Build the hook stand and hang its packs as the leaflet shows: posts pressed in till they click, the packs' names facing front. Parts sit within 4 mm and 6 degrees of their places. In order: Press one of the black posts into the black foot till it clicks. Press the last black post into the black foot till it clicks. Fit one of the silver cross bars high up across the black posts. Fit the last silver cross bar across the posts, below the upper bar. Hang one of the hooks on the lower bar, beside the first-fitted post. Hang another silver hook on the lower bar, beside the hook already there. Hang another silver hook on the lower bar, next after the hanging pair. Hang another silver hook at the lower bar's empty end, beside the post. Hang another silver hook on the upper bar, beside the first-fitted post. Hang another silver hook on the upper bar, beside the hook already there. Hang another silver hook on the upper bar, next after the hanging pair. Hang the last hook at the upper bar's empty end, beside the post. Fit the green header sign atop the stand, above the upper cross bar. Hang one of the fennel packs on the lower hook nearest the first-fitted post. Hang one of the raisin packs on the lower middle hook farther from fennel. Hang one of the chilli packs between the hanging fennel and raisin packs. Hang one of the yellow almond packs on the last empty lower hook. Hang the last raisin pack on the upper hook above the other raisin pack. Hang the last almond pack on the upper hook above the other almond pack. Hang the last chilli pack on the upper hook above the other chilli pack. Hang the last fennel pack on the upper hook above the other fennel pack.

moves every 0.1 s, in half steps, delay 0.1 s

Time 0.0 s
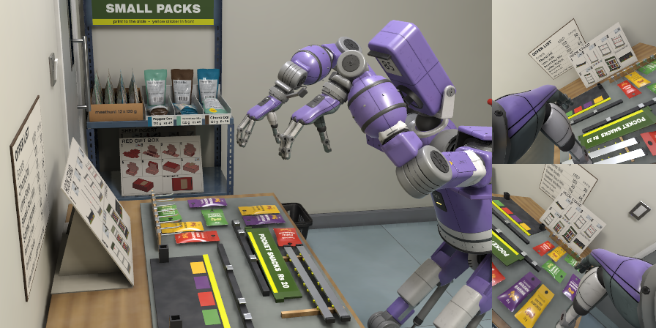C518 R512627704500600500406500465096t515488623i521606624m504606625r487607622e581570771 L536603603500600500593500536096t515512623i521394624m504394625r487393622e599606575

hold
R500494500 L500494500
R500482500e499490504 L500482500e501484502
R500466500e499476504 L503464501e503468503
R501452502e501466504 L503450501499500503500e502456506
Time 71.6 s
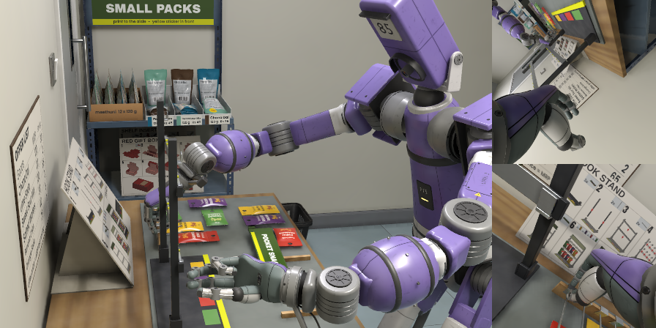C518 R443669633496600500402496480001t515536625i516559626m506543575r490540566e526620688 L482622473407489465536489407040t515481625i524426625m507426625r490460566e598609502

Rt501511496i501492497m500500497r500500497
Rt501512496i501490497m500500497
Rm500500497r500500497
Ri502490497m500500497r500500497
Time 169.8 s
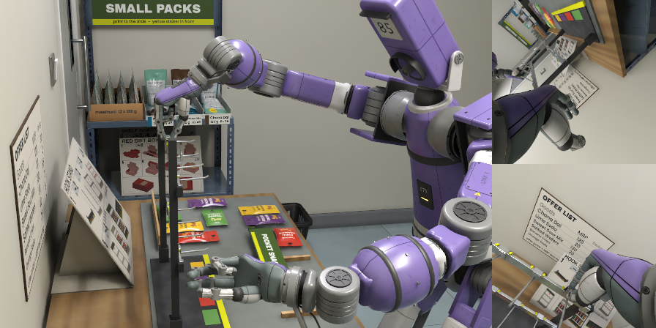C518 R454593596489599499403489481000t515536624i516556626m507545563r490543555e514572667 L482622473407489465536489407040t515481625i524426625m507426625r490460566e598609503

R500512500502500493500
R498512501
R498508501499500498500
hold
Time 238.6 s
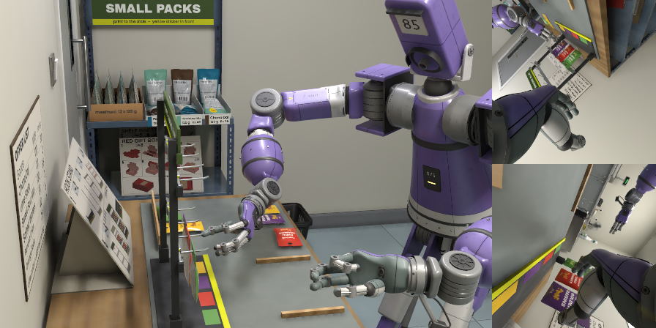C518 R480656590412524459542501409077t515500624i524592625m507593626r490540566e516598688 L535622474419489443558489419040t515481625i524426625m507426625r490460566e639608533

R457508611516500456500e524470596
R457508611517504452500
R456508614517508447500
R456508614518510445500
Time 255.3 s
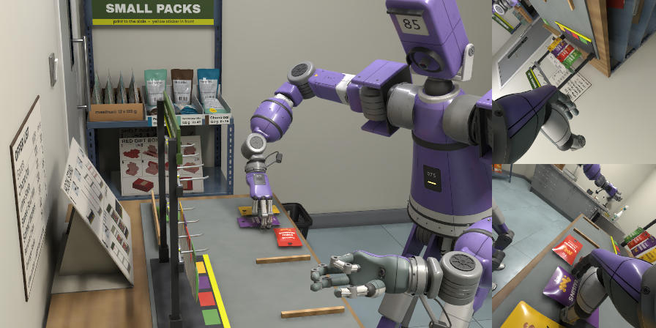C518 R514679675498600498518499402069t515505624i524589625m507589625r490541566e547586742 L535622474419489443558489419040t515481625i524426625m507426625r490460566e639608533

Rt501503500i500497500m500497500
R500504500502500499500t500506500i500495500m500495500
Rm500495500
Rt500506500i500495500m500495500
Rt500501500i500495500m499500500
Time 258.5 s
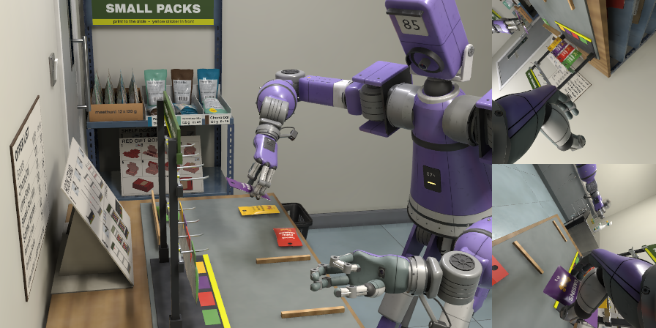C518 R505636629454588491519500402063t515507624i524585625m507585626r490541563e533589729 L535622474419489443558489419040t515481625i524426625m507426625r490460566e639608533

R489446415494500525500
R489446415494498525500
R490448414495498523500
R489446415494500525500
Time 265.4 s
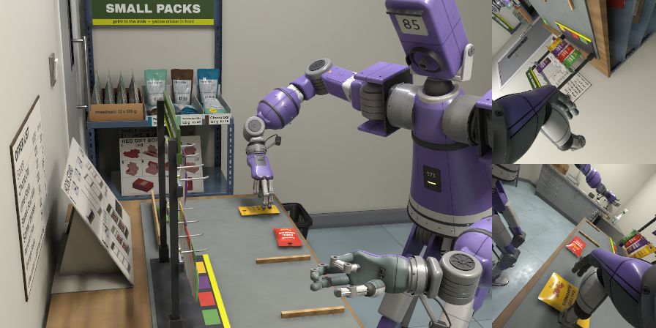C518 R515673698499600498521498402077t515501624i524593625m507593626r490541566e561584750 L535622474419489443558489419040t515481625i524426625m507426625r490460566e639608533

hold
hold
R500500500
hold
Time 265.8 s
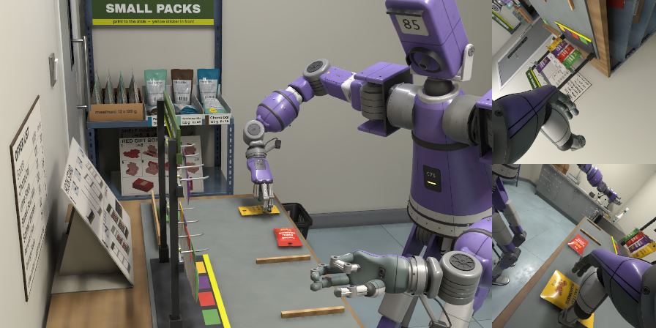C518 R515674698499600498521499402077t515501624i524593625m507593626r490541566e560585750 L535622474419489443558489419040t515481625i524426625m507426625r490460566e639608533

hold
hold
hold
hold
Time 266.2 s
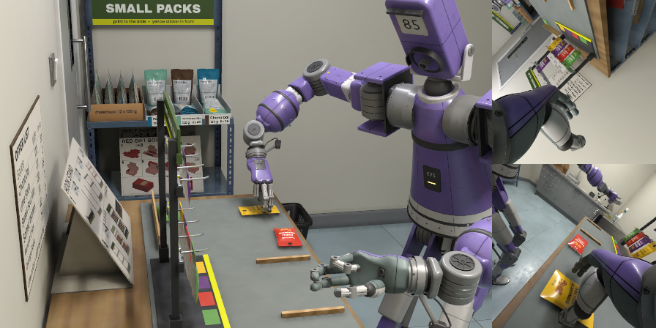C518 R515674698499600498521499402077t515501624i524593625m507593626r490541566e560585750 L535622474419489443558489419040t515481625i524426625m507426625r490460566e639608533

hold
hold
hold
hold
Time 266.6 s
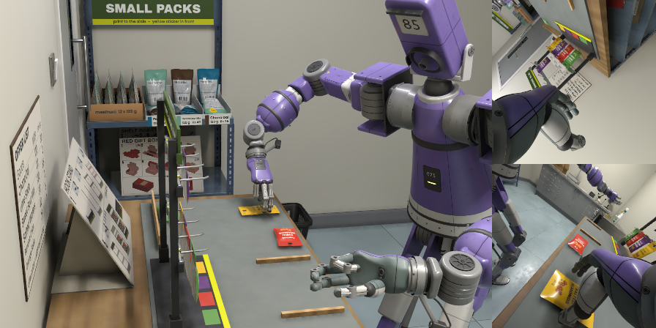C518 R515674698499600498521499402077t515501624i524593625m507593626r490541566e560585750 L535622474419489443558489419040t515481625i524426625m507426625r490460566e639608533

R500506500t500504500i500496500m500496500
R498512501t500505500i500498500m500499499
R498518501t500511501i500495501m500496500r500500498
R497518499501500502500t500502500i500499500m500499500r500499500
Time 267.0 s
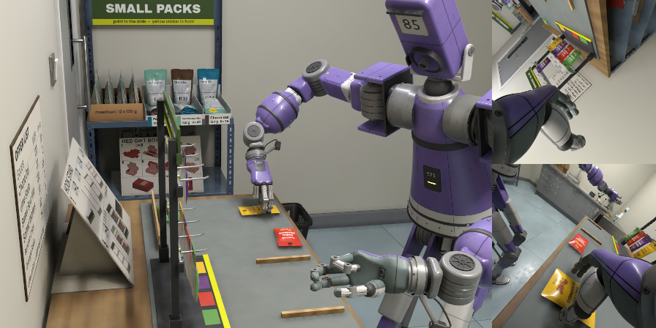C518 R515676698499600498521499402071t515505624i524591625m507591625r490541566e559586749 L535622474419489443558489419040t515481625i524426625m507426625r490460566e639608533

R498516501t500498500i500499500m500498500r500500501
R500514500r500500501
hold
R500506500
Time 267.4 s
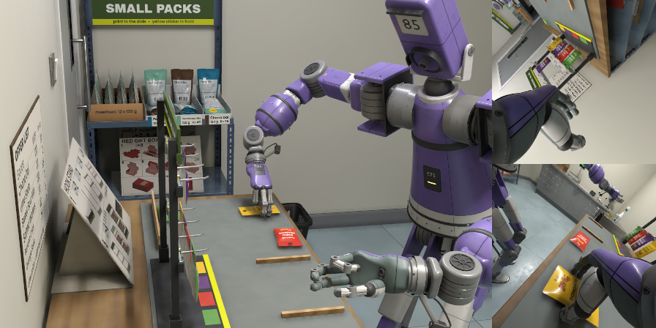C518 R514679698498600499521499402069t515505624i524589626m507589625r490540566e558586749 L535622474419489443558489419040t515481625i524426625m507426625r490460566e639608533

hold
R501506502
hold
hold
Rt500506500i500496500m500495500
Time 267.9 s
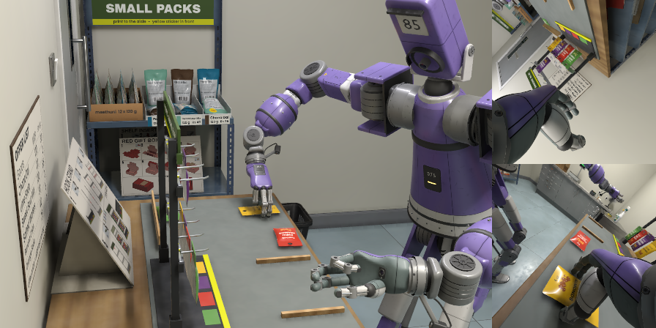C518 R514679698498600499521499402069t515505624i524589626m507589625r490540566e558586748 L535622474419489443558489419040t515481625i524426625m507426625r490460566e639608533

hold
Rm500495500
Rt500506500i500495500m500495500
Rt500501500m499500500
Ri500495500m500501500
Ri500495500m500501500
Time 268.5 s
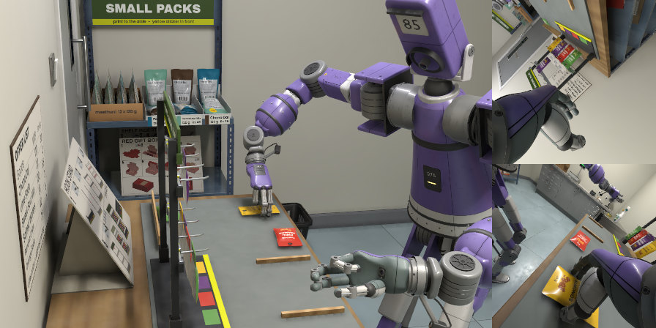C518 R514679698498600499521499402065t515505624i524586625m506585625r490540566e558586748 L535622474419489443558489419040t515481625i524426625m507426625r490460566e639608533

Ri500495500
Ri500495500
Ri500495500
Ri500495500
Rt500505500i499498500m500499500
Rt500509500i499497500m500497500r500500497
hold
Ri500496500m500497500r500500497
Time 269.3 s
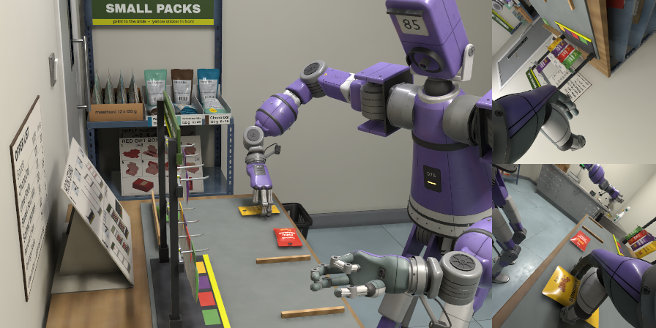C518 R514679698498600499521499402064t515506624i524585625m506585625r490540564e558586749 L535622474419489443558489419040t515481625i524426625m507426625r490460566e639608533

Rt501509500i500495500m500497500r500500497
hold
R501500502t500507500i500496500r500500497
R501488502t500506501m500498500r500501498
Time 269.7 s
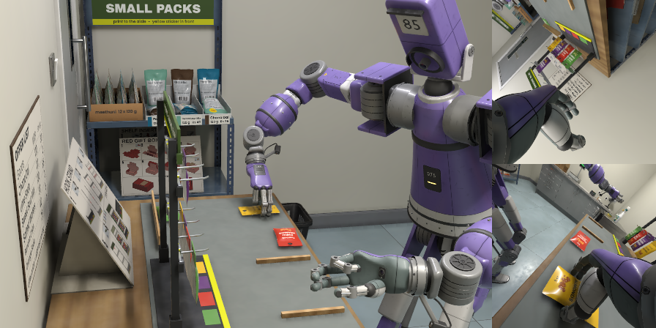C518 R514679698498600499521499402063t515507624i524584625m506584625r490540561e558586748 L535622474419489443558489419040t515481625i524426625m507426625r490460566e639608533

R500470500t500505501i500497500r500501499
R501452496498500501500t500503500i500498500m500499500r500500502
R498440484498500505500
R494434464497500510500r500500503
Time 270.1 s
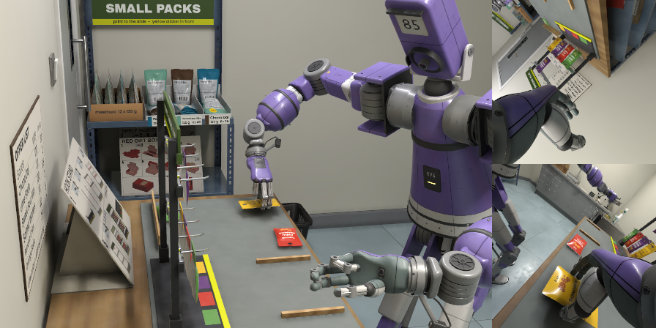C518 R514672697497600498521499402063t515506624i524584625m506585625r490541561e560585750 L535622474419489443558489419040t515481625i524426625m507426625r490460566e639608533

R490434442497500516500r500500502
R486438420497500520500
R485442410495500523500
R484444408494500524500
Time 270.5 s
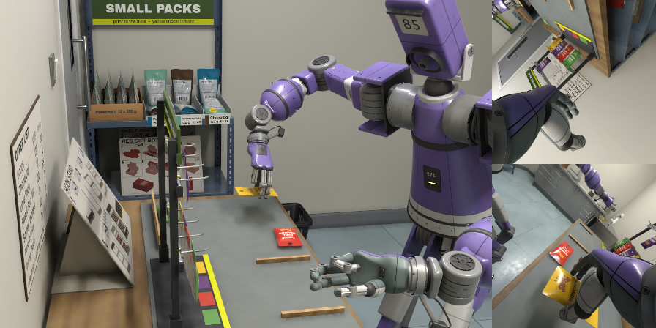C518 R511658683485599496521500402063t515506624i524584625m506585625r490541563e563582751 L535622474419489443558489419040t515481625i524426625m507426625r490460566e639608533

R485444410492500524500
R487444411494500524500e475504490
R487448416494500524500
R485448416494500524500
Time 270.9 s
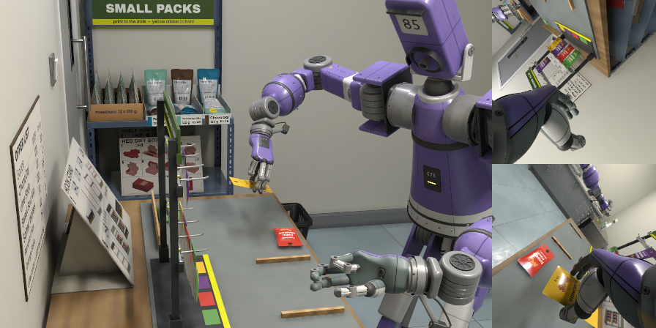C518 R507646665468594493521499402063t515506624i524584625m506585625r490541563e558581749 L535622474419489443558489419040t515481625i524426625m507426625r490460566e639608533

R486450420495500523500
R488450419495500521500
R488452419495500521500
R487452422495502521500
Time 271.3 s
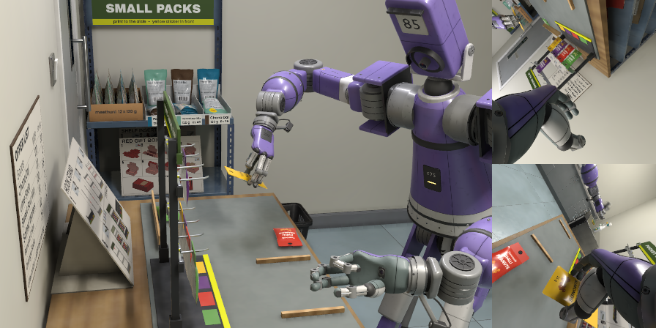C518 R504635647453588490521500402063t515506624i524584625m506585625r490541563e549583743 L535622474419489443558489419040t515481625i524426625m507426625r490460566e639608533

R487452422494502524500
R486450420494500524500
R486450420495500521500
R484452421495500521500
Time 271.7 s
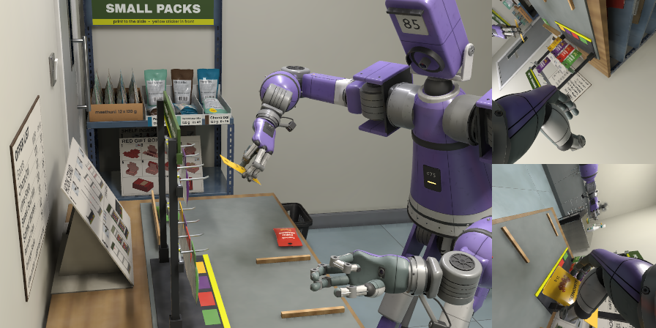C518 R500625631440579487521499402063t515506624i524584625m506585625r490541563e538586734 L535622474419489443558489419040t515481625i524426625m507426625r490460566e639608533

R484454421495500523500
R486450418495500523500
R482454421494500524500e457504426
R474460427494500524500
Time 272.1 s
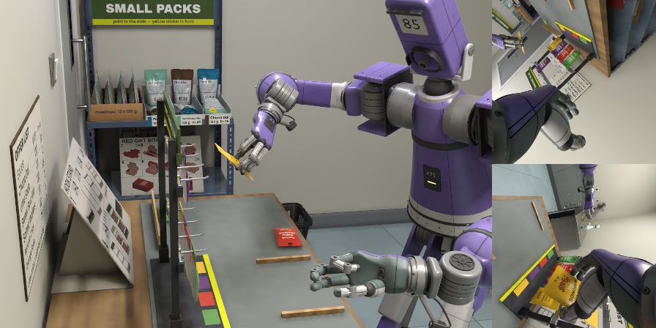C518 R496614614428568485520500402063t515506624i524584625m506585625r490541563e526590720 L535622474419489443558489419040t515481625i524426625m507426625r490460566e639608533

R464472441495500523500
R457490462497500520500
R457502479495500517500
R465506491496500512500
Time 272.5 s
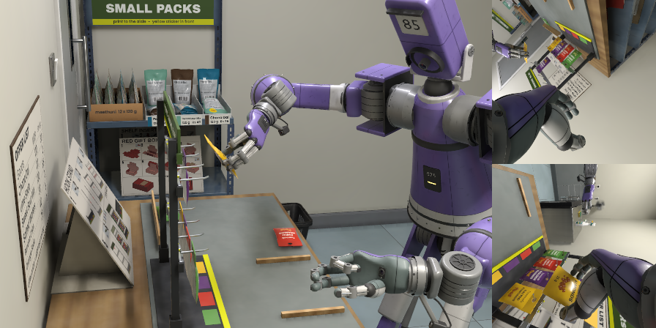C518 R487609603419556483520500402063t515506624i524584625m506585625r490541563e520591708 L535622474419489443558489419040t515481625i524426625m507426625r490460566e639608533

R477504495499498509500
hold
hold
hold
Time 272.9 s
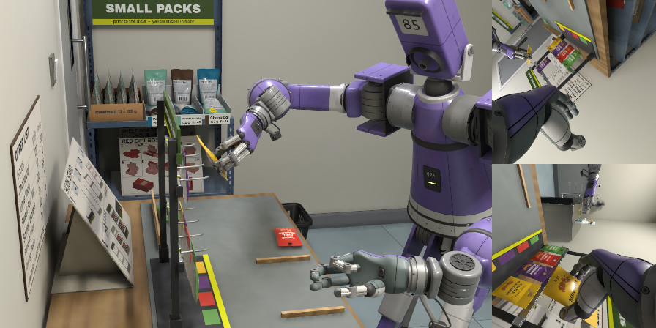C518 R483610602416552482521500402063t515506624i524584625m506585625r490541563e520592707 L535622474419489443558489419040t515481625i524426625m507426625r490460566e639608533

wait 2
R490504497498502501500
R479508495496502506500
R470512494496502512500
R468516494495500521500
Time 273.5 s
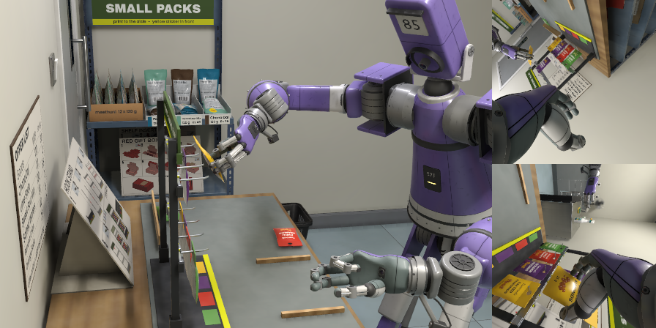C518 R480611601415549482520499402063t515506624i524584625m506585625r490541563e520593707 L535622474419489443558489419040t515481625i524426625m507426625r490460566e639608533

R463516492493500528500
R461516491494500530500
R463516492494500530500
R466516493494500530500
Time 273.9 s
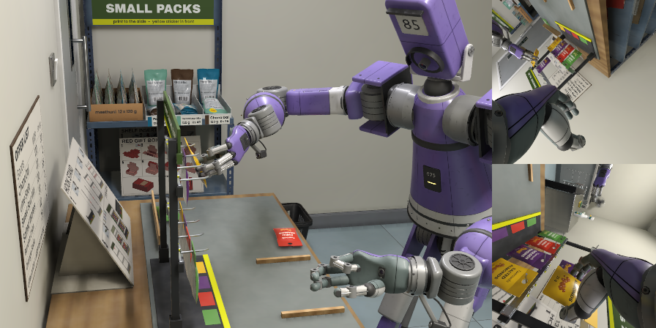C518 R472613600407531481520499402063t515506624i524584625m506585625r490541563e520597706 L535622474419489443558489419040t515481625i524426625m507426625r490460566e639608533

R475510494495500521500
R484506497498500513500
R493504498
R499504498499500503500
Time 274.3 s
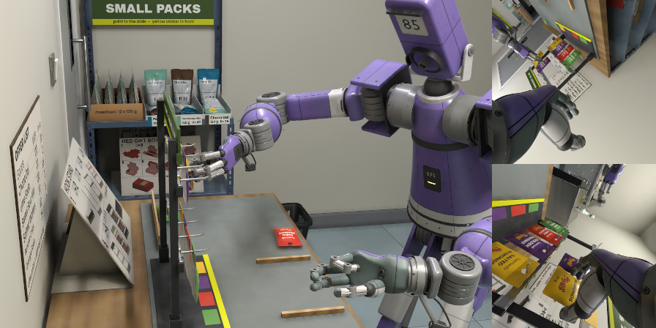C518 R467615599404518480520499402063t515506624i524584625m506585625r490541563e520602705 L535622474419489443558489419040t515481625i524426625m507426625r490460566e639608533

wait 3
Rt501502500i500499500m500499500
Rt501500500i500500501m500499500
Rt500499500i500501500m500501500
Rt500498500i500502500m500502500
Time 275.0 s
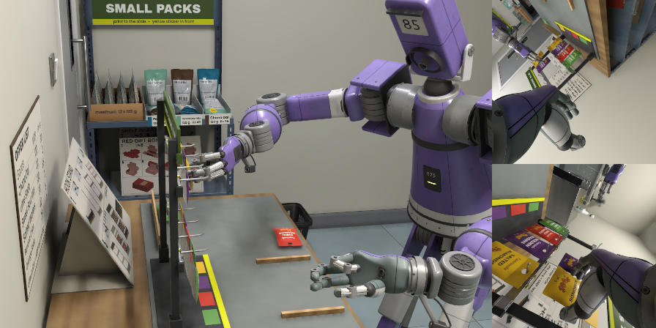C518 R467615598403517480520499402064t515506624i524585626m506585626r490541563e521603705 L535622474419489443558489419040t515481625i524426625m507426625r490460566e639608533

Rt500497500i500503499m500503500
Rt500496500i500505500m500505500
Rt500496500i500507500m500506500r500500502
Rm500505500
